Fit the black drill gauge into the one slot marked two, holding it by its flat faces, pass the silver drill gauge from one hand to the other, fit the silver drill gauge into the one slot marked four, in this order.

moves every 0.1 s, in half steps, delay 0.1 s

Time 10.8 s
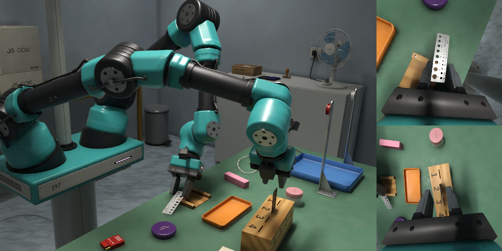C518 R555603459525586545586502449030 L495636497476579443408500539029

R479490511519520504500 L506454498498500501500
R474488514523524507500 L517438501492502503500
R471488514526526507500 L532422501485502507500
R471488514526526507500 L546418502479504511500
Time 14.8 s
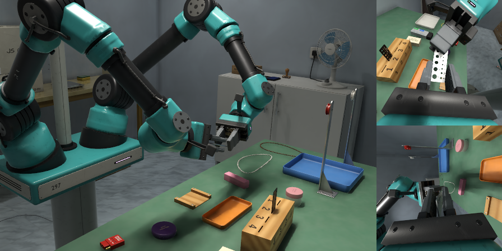C518 R523593491583530547487592464016 L526595499454535418413501549029

R500500500500500500484
R500500500
hold
hold
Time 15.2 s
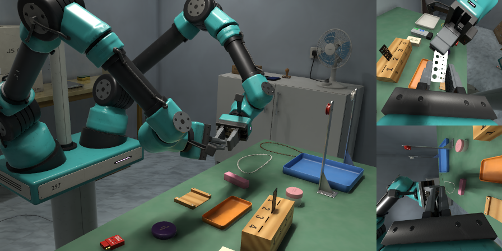C518 R523593491583530547487592464002 L526595499454535418413501549029

hold
hold
L500500500501500502513
hold
hold
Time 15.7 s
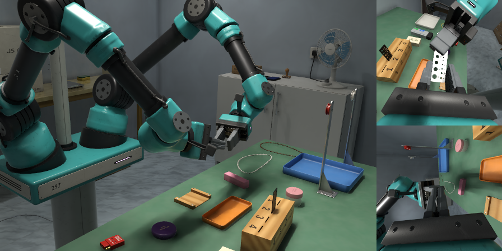C518 R523593491583530547486592464001 L526595499454535418413501549033

hold
L502498503500500500518
L506496510
R501500497497496499500 L510492520
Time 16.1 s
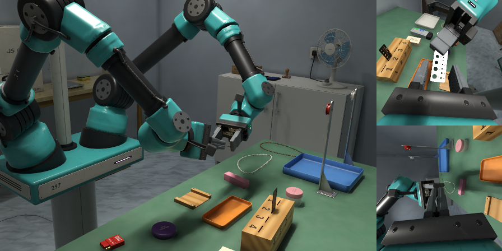C518 R523593491583530547487592464001 L526595499454535418413500549050

R504502491493492500500 L515488528
R508504483486486497500 L515488528
R513504475480480494500 L511492521
R516506469477476493500 L506496513
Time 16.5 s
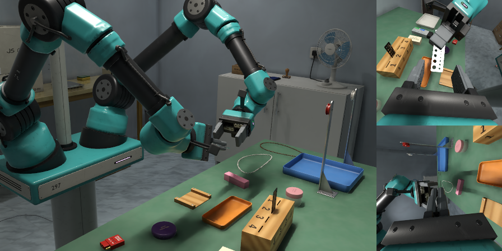C518 R524593489580532550490590458001 L529593505454535418413500549060

R517506468475474494500 L503498505
R516508466473472495500
R516506466472472494500
R516508466472474494500
